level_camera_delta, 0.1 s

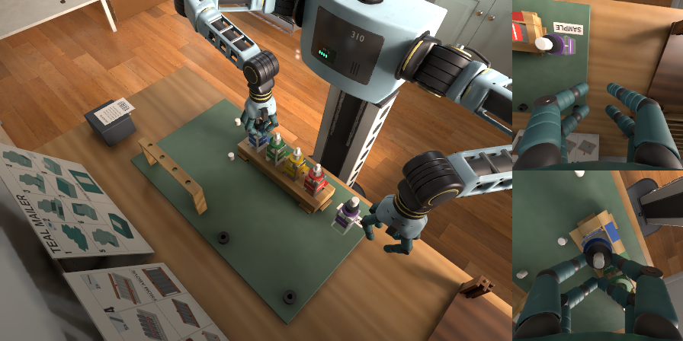R 15 715 638, 0 100 1, 97 0 26, 23, tips 18 -19 130, 19 21 131, -19 6 126, -19 -6 126. L 275 633 267, 0 100 0, 76 0 -65, 24, tips 18 20 131, 19 -20 131, -19 -20 131, -19 20 131. Base. Camera 1659, 0 83 56, 100 -1 0

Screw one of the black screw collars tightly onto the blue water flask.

R496500500500527500477t501510496i500482493m500499499r500502499 L500500500i500500500m500501500 B500500500
